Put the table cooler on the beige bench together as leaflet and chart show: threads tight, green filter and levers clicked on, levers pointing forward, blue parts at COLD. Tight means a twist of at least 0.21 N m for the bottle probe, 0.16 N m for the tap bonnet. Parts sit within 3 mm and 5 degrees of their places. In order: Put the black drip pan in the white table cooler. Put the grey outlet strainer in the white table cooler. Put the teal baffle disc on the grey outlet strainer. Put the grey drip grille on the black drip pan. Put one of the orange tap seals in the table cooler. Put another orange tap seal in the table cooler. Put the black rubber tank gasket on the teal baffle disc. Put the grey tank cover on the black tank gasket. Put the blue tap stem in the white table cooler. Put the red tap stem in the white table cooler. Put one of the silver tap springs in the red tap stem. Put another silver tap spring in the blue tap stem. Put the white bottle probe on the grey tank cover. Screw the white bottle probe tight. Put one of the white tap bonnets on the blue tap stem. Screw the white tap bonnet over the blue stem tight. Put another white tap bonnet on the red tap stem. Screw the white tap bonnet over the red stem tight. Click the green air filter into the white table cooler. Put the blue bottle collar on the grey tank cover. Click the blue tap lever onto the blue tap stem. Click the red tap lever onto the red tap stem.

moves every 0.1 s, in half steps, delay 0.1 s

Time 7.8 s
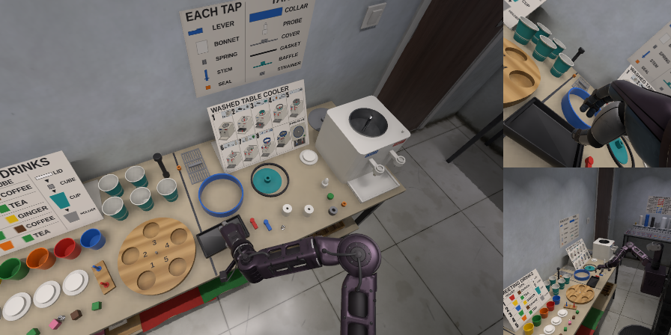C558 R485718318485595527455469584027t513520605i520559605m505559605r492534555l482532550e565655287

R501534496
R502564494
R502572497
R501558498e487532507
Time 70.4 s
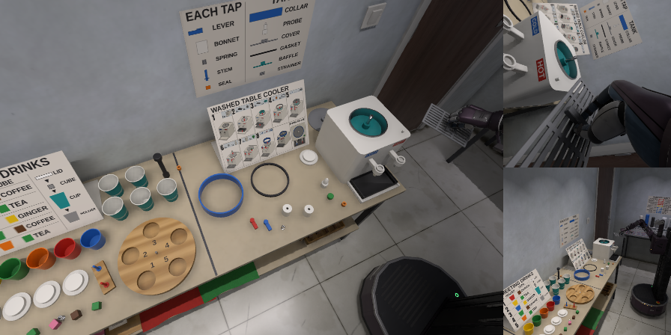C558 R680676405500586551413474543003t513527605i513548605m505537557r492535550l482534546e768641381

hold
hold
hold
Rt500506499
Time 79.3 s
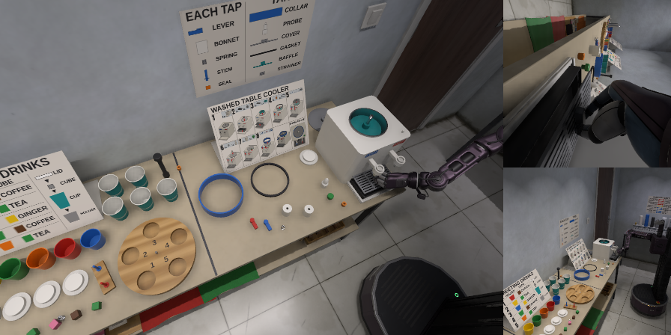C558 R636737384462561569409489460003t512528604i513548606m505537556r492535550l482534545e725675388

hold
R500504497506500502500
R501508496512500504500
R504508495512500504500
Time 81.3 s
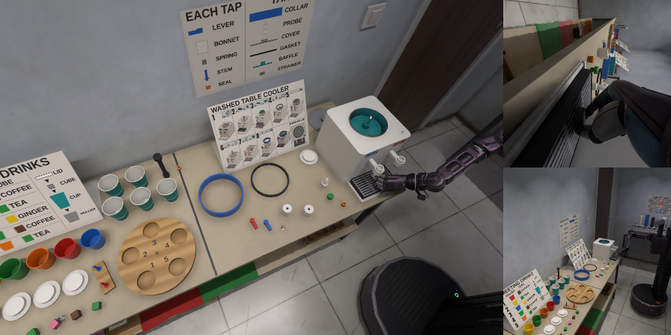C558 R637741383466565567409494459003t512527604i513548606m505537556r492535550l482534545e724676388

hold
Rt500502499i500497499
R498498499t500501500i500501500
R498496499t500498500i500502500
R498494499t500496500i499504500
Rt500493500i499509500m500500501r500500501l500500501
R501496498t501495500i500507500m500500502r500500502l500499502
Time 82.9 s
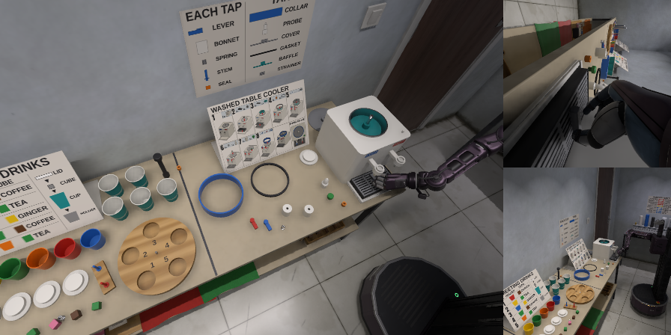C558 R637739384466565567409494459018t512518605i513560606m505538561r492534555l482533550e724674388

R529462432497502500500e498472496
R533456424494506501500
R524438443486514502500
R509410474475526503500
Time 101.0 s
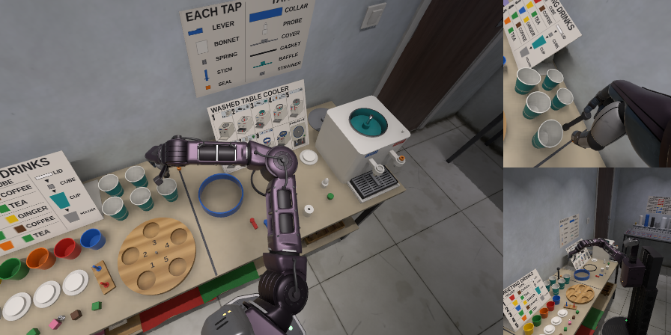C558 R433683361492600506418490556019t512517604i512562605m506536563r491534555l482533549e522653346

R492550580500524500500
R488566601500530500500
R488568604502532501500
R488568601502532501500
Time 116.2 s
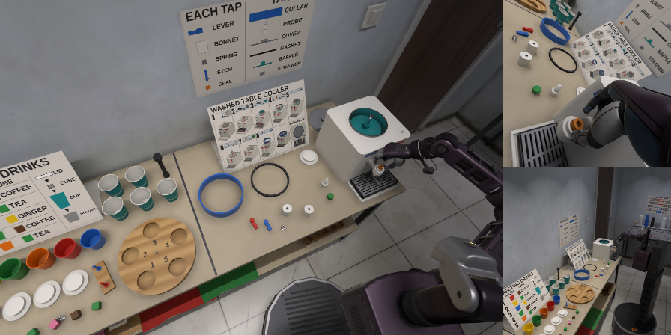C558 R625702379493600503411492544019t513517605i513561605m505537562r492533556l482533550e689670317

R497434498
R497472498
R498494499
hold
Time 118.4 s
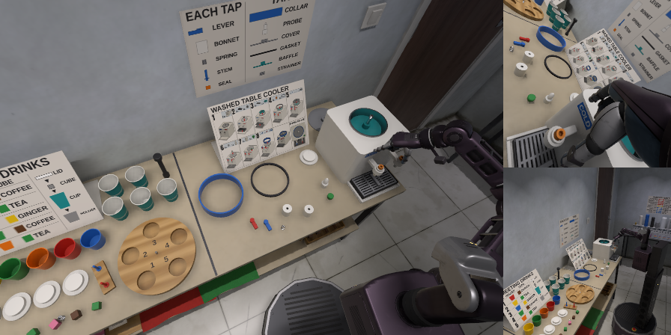C558 R624687379493600503411492545058t513491603i513586605m505537562r492533556l482533550e687665319

R400508492500518500500t500515487i500491487
R385556493500516500500t500511489i501492490
R385572493502516501500t500510494i501490495
R386578491502514501500t501510498i501489498e450500545
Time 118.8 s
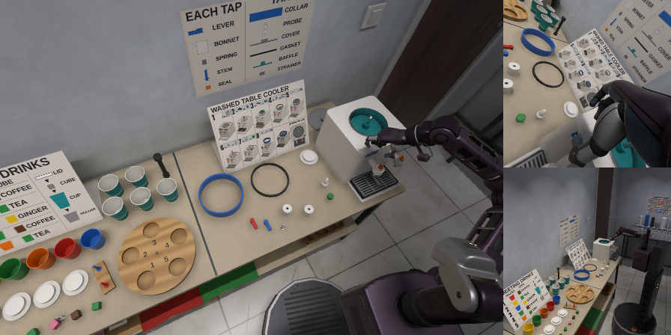C558 R608684379493600504417492555031t513509593i513570594m505537562r492533556l482533550e680660325

R387580489502514501500t501510499i501492499
R389580491502514501500t500502499i500499499r500500499l500500499
R390580492502514501500i501496500r499500500l500501500
R389580491502514501500t500498500i500499500l500501500
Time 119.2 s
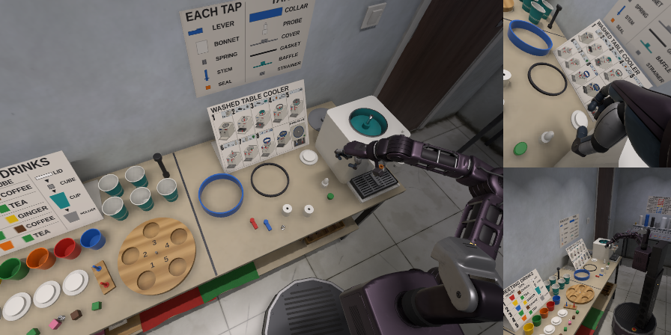C558 R585700377494600506423492563016t514520590i514560591m505537562r492533555l482533550e668660335

R389580491502514501500t500499500i501495499m500500499r500501499l500500499
R390580492502514501500t501504500i500498500m500500501r501500500l500499500e399540544
R389582491503514502500t500503500i500500501m500500501e392544536
R389580491503516502500i500498500m500500499
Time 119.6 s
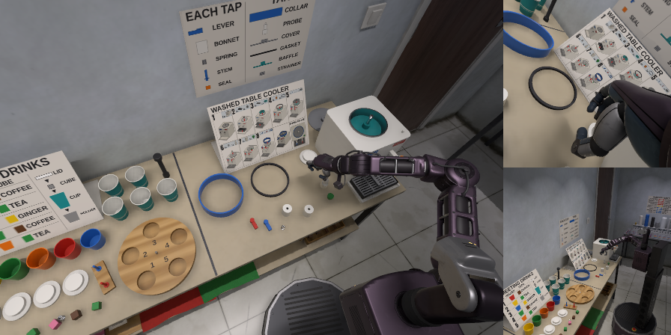C558 R563716376494600506429491570015t514519590i515556591m505537562r492534555l482533549e649667345

R395580493502514501500t500502500i500499500m501500500
R419578494502510501500i500497499m500500499r499500500
R446574494502508501500i500501500m500500501
R475546496
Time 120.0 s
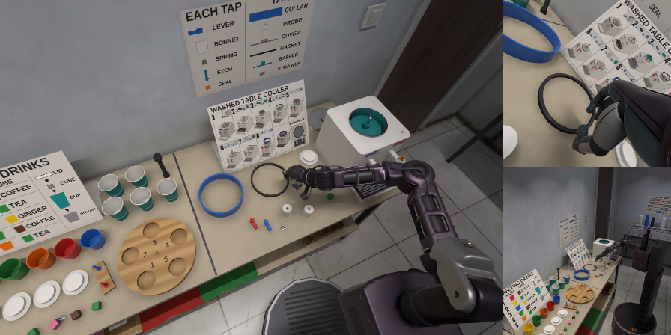C558 R543733375494600507436490576011t514522590i514555591m506537562r492533555l482532550e627678349

hold
hold
hold
R498500499
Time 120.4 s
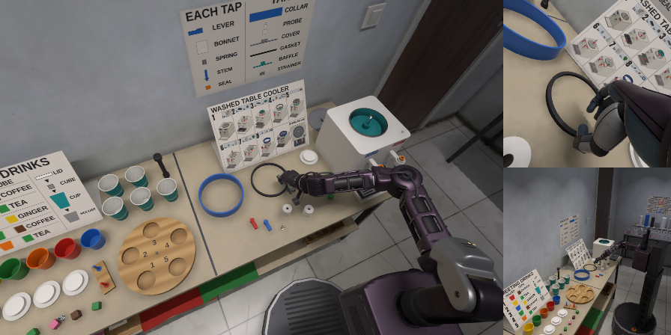C558 R540739374493599508438490578011t514522590i515556591m505537563r491533555l482532550e624682349

R498504499
R496524502
R496544505e490522497
R496554502
R497552500
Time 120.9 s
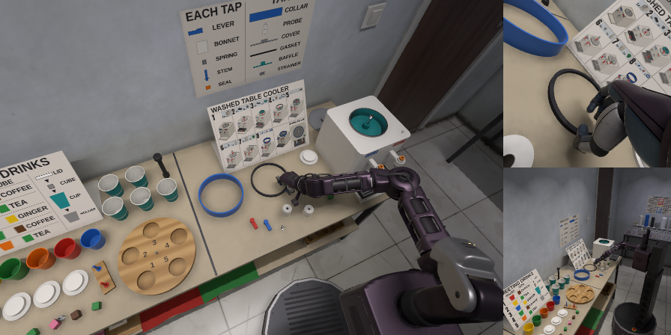C558 R539743375493599508438490577011t514522590i515556591m505537563r491533555l482532550e623685349

R498542499
R500526497
R501512498
hold
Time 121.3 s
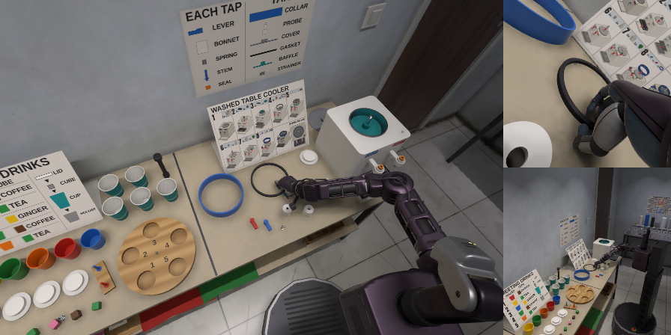C558 R539752375493599508438490577011t514522590i515556591m505537563r491533555l482532550e621691348

R498502499501500498500
R498502499
hold
Rt500504501i500495500
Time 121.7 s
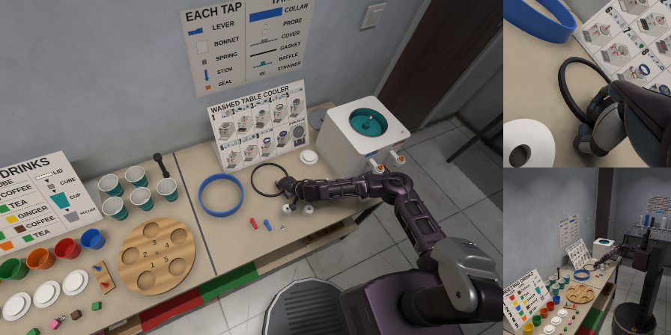C558 R539752375494599508438490577011t514523590i515556591m505537563r491533555l482532550e621691348

hold
Ri501495500
Rt501502500i501495500
Ri501495500
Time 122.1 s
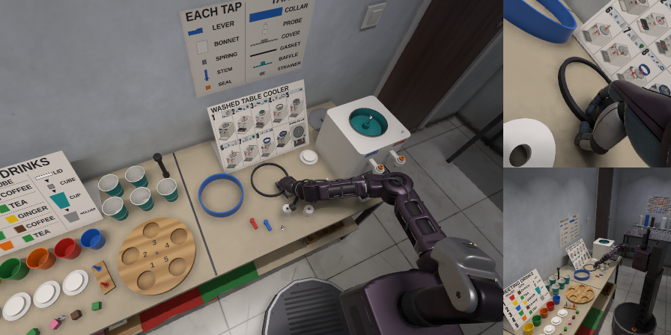C558 R539752375494599508438490577005t514526590i515551591m505537563r491533555l482532550e621691348

Rt500497500i500495500
Rt500496501i500495500
Ri500495500
Rt500500501i500499499
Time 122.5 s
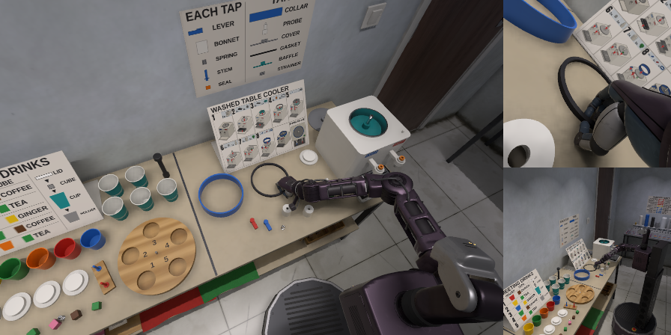C558 R539752375494599508438490577002t514526589i516545592m505537562r491533555l482532550e621691348

Rt501505499i501496497m500500498r500501498l500501499
Rt501508497i502494495m500500497r500500497l501500498
Rt501508497i501493496l501501498
Rt501508497i501492496m500500497r500500498l501501498
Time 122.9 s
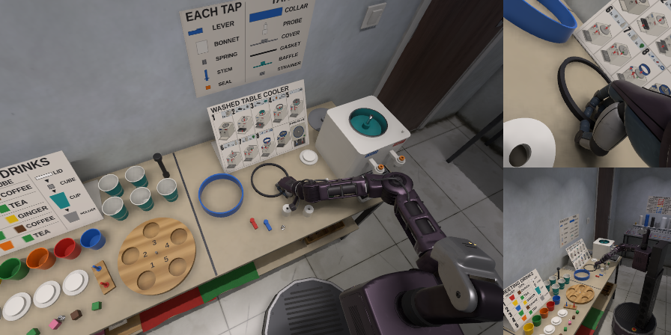C558 R539752375494599508438490577000t515528589i518544591m505537560r491534553l482533548e621691348

Rt501508497r500500498l501500498
Rm500500497r500500498l500500498
Rr500500498l500500498
Rm500500497r500500498l500500498
hold
R500494500m500500498r500501498l500501498
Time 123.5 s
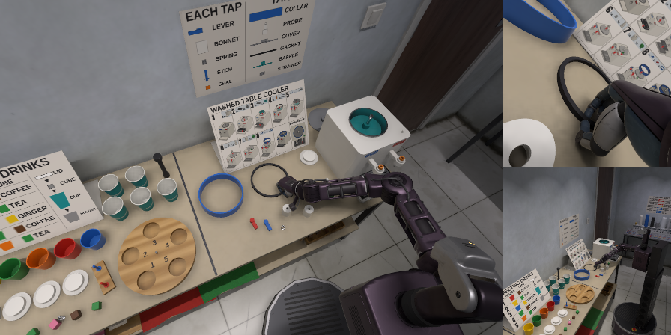C558 R539752375494599508438490577000t514528590i516544591m506537556r492534550l482533545e621691348

R500484500
R498470499t502509496m500501498
R500458497
R500444497r500501499l500501499e505458506
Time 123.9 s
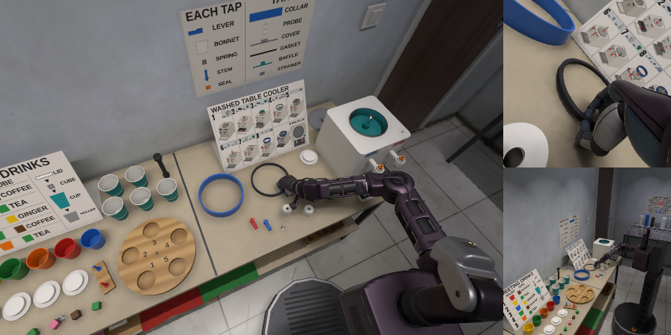C558 R539749375494599508438490577000t514528590i516544592m506537554r492534548l482534543e622689348

R498438499
R498456499
hold
hold
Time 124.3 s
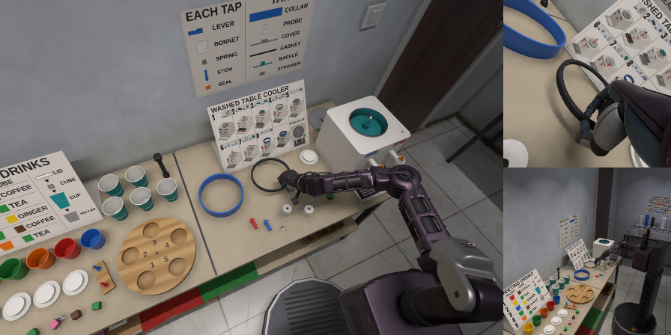C558 R539739375494599508438489577000t514528590i516544592m506538553r492535547l482535542e623682349

hold
R500454497500504500500
R500408497500508500500
R500384497500510500500e503430500
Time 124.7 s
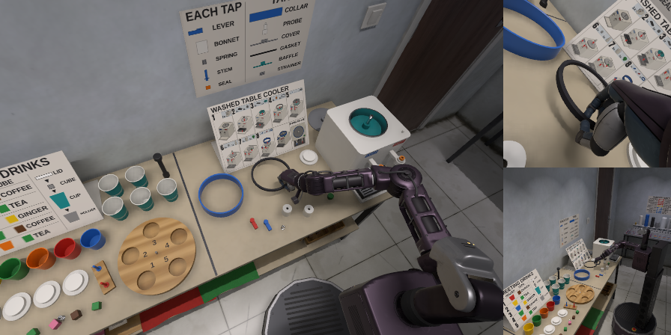C558 R539736375494599508438490578000t514528590i516544592m506538553r492535547l482535542e623680349

R501386498498510499500e498426496
R510386503498512499500e506424492
R524390508498512499500
R543396516498514499500
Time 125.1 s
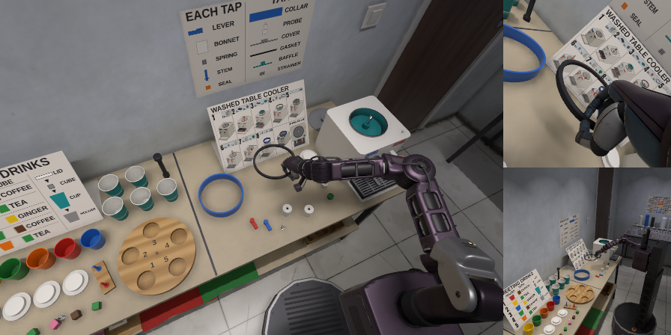C558 R540713376495600508444490583000t514528590i516544592m506538553r492535547l482535542e624665348

R560408521497514500500e544440486
R573422526498514499500e556438480
R584434532498516499500e561452479
R590444534498516499500e566468480
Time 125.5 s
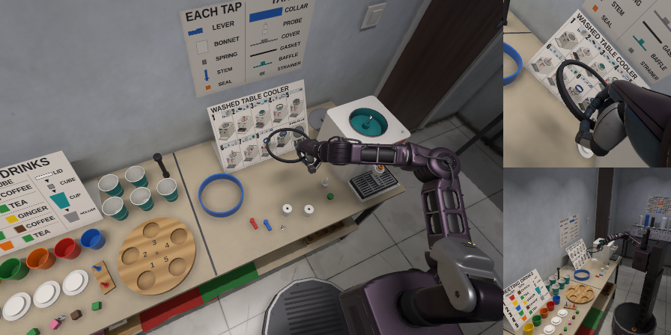C558 R552694380496600507453492588000t514528590i516544592m506538553r492535547l482535542e632653345

R594450534498516499500e567466475
R596454536498514499500e563470473
R596454536498514499500e561482473
R596456536498516499500e557490475
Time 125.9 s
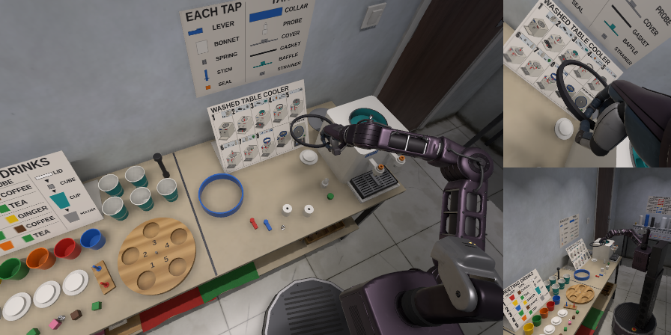C558 R571683388496600506463493592000t514528590i516544592m506538553r492535547l482535542e646646341

R596454536498516499500e550478470
R596456536498516499500e542478472
R596456536498514499500e538486474
R596458536498514499500e533484473
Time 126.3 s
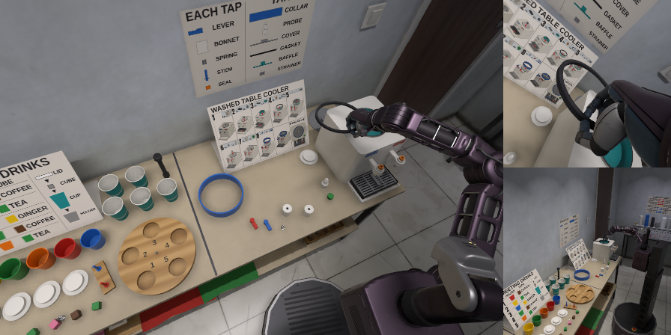C558 R591674395497600505473494596000t514528590i516544592m506538553r492535547l482535542e656643335

R599462535498516499500e528486476
R600474536501518498500e528498483
R594496534500518497500e527512491
R565540524498516499500e525522497
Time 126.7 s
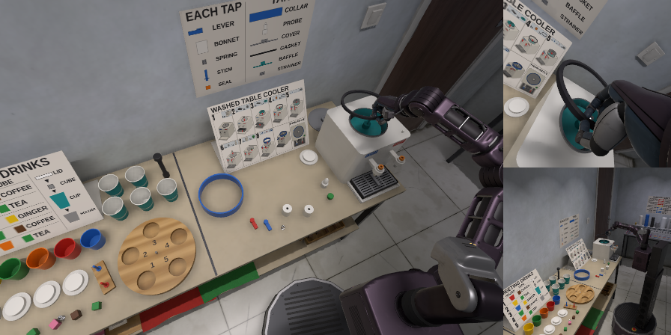C558 R612667403498600504483496599000t514528590i516544592m506538553r492535547l482535542e662641331

R530578510498514499500
R506584502
R498570499501504498500
R497540498
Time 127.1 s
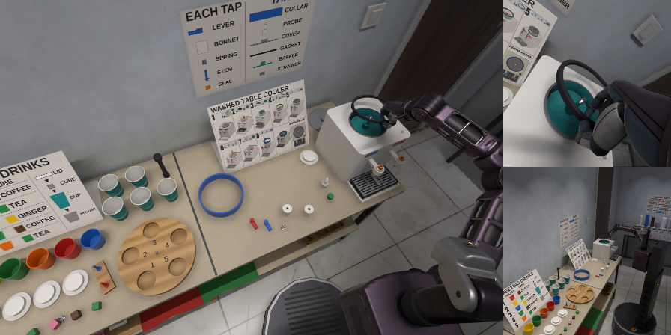C558 R621679407499600503493497600000t514528590i516544592m506538553r492535547l482535542e667646331

R500514497
hold
hold
R497498498
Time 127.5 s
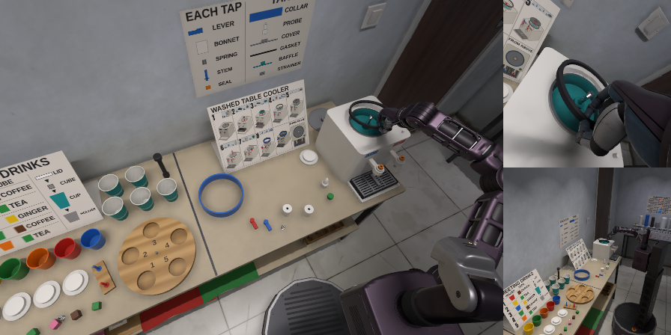C558 R621685407499600503493496600000t514528590i516544592m506538553r492535547l482535542e668649331

hold
hold
R497496498
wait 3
R500512497503500500500
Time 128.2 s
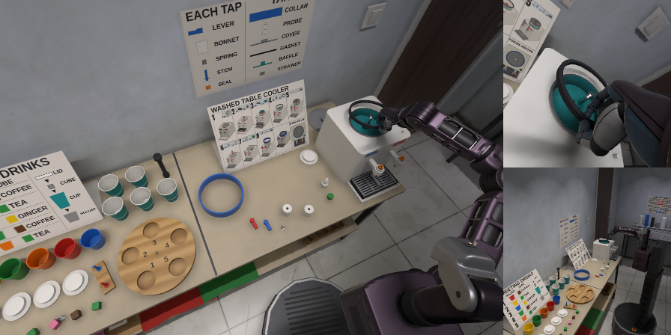C558 R621685407499600503493497600000t514528590i516544592m506538553r492535547l482535542e668649331

R500524497
R500528497503500500500
R500520497
R499516494
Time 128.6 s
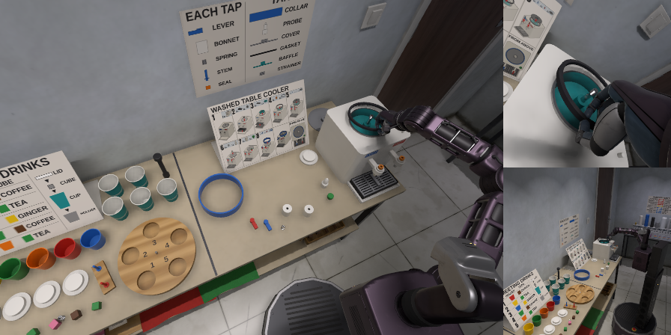C558 R621689407500600505493495600000t514528590i516544592m506538553r492535547l482535542e669650331

R498512493
R499508492501500498500
R500504490503500500500
R498504489
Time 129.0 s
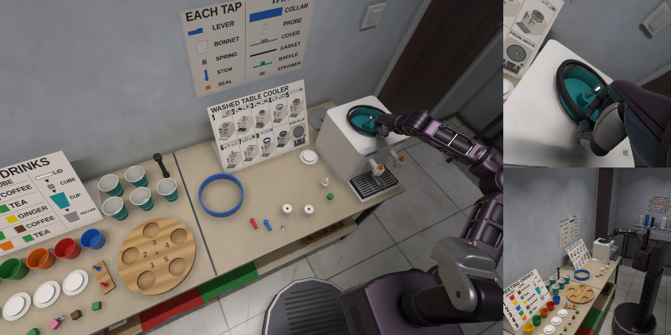C558 R621692406500600505493495600000t514528590i516544592m506538553r492535547l482535542e670652331

R498506489504500501500
R498510493506500499500e508498493
R499510494507500500500
R498510496507500500500t502508497i502491494r500501500
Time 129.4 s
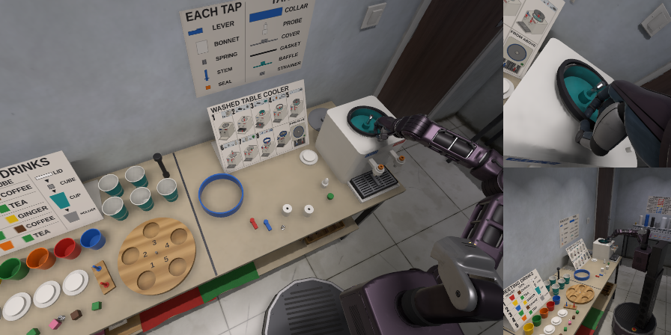C558 R621693405500600508493492599000t514528590i516544592m506538553r492535547l482535542e672652330

R498512496507500500500
R498508496
R498502496503500500500
hold
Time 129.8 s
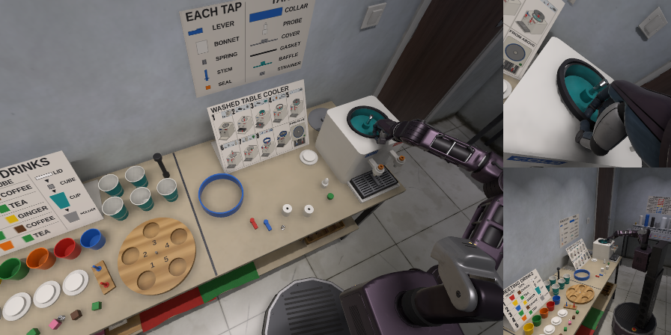C558 R621696405499599512493488599000t514528590i516544592m506538553r492536547l482535542e673653329

hold
Rt501506497i501493495
Rt500502499i500497498
Rt500499500i500501500
Rt500496500i500503500
Rt500494500i499505500
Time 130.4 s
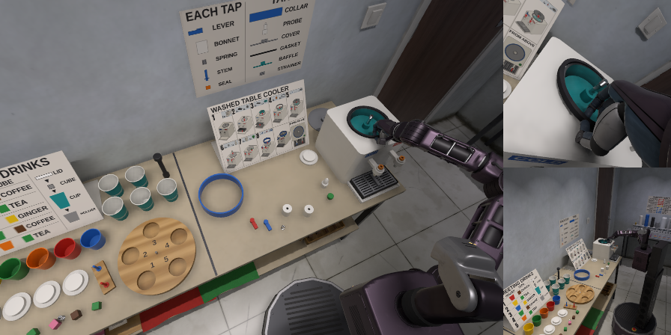C558 R621696404500599513493487599001t514528590i516545592m506538553r492536547l482535542e673653329

Rt500494501i499510500m500499504r500498502l500499503
Rt500499501m500500505r500497503l500499502
Ri499504499m500500506r500499505l501498505
Rt500502500m500500505r500500504l500499502
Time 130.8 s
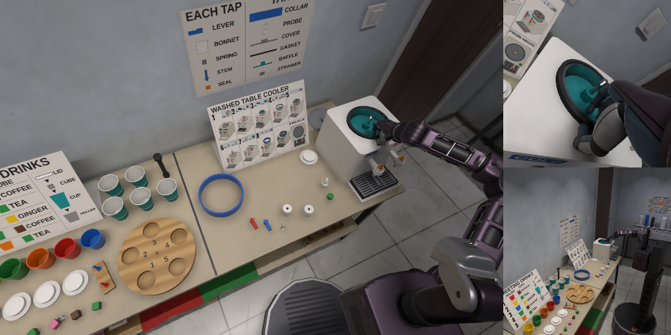C558 R621696404500599513493487599010t514523591i515555592m506537557r492534550l481534545e673653329

Ri500499500m500499504r500499503l501498503
Rr500499502l501499502
Rm500500502r500500502
Rl500500501
Rl500500501
Rr500500501
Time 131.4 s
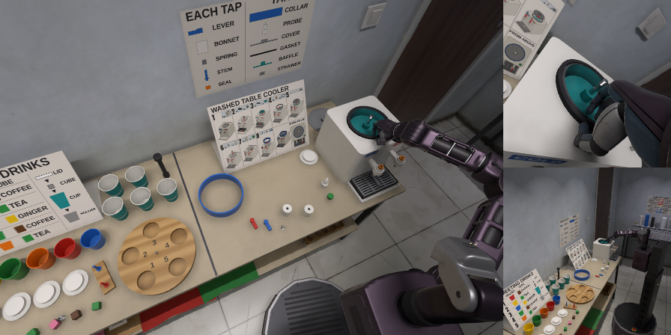C558 R621696404500599513493487599008t514524591i515554592m506537562r492533554l482532549e673653329

hold
R501500498l500501501
hold
hold
R498498499
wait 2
R498478499
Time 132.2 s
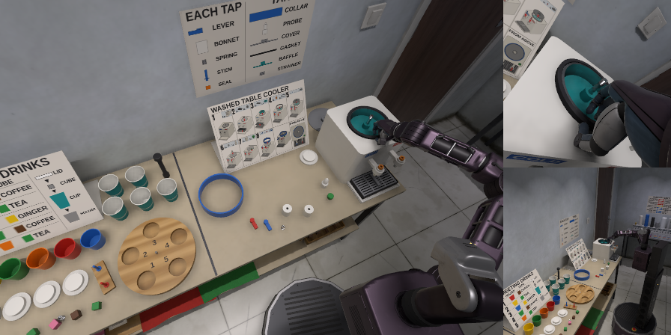C558 R622696404500599513493487599008t514524591i515554592m506537562r492533555l482533550e673653329

R498454499
R497418498
R498400496
R498426496
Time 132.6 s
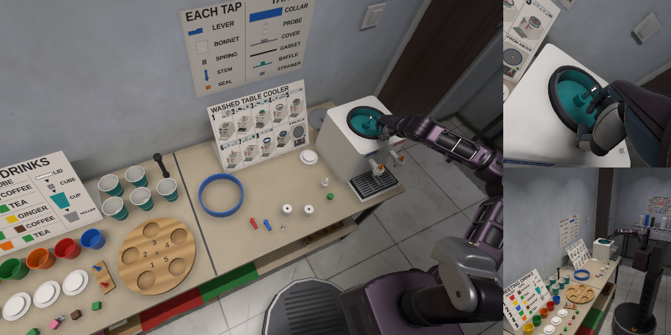C558 R622687405499599513493487599008t514524591i515554592m506537562r492533555l482533550e672650328

R500468497
R498494499
hold
hold
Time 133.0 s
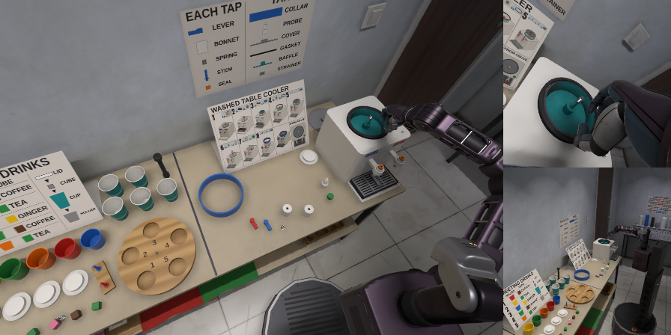C558 R622678404500599513493487599008t514524591i515554592m506537562r492533555l482533550e671647328

Rt500499501i500501502
Rt501494506i499508508m499501508
Rt500483513i500521513m498511528
Rt500473512i504529510m499536540
Rt500474506i506523503m500548531
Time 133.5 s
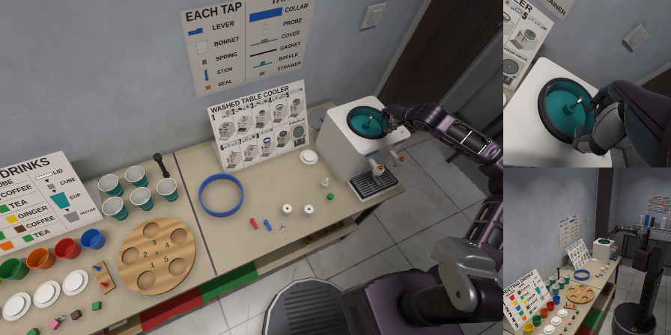C558 R622678404500599513493487599021t515517598i514565601m505538574r492533555l482533550e671647328

Rt498482500i505510500m501536513
Ri503504499m501521501
Ri501503499
Rm501505500
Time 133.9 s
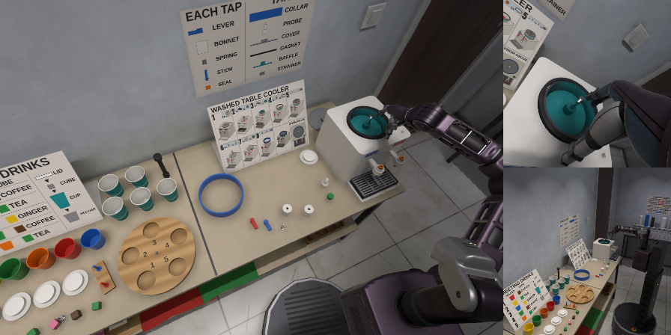C558 R622678404500599513493487599081t513491604i520587605m505585605r492533555l482533550e671647328

R485496486498488499500t500511501i500488501m501488500e505496494
R461494462495464496500i500488501m500488500e507494490
R441490442492446497500t500513501i500489500m500489500
R434490435492438497500t500503500i500501500m500499500
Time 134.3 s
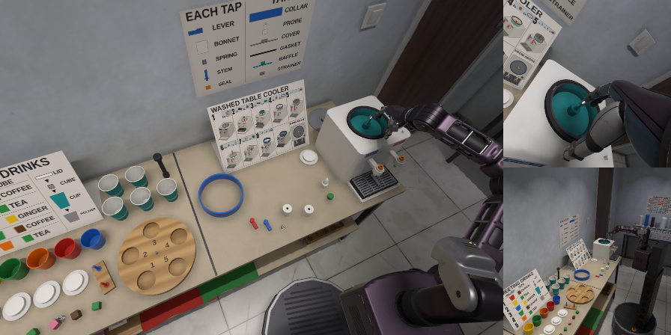C558 R619678401499599511483489598068t513499605i520578606m505579605r492533555l482533550e672646327

R447492447494450498500t500509500i500497500m500496500r500500499l500500499
R473496472496474499500t500501500i500499500m500499500r499500500l500500499
R492498491t500507500i500495500m500496500r500500499
Rt500500499i500501500m500499500r500500501l500500501
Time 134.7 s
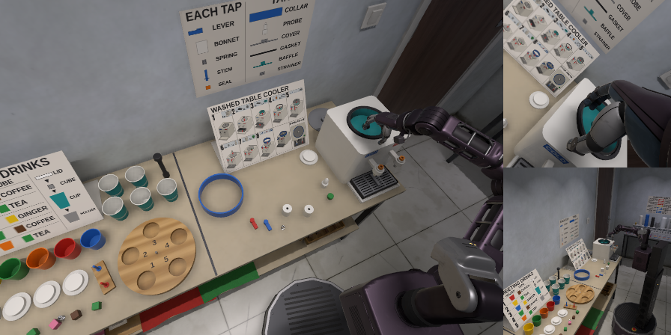C558 R609676392498600507452493588056t513507605i520575606m505575605r492533555l482533550e672647327

Rt500507500i500498500m500496500r500501499l500500499
Rt500498500m500499500r500500501l500500501
B500498501
B500493504
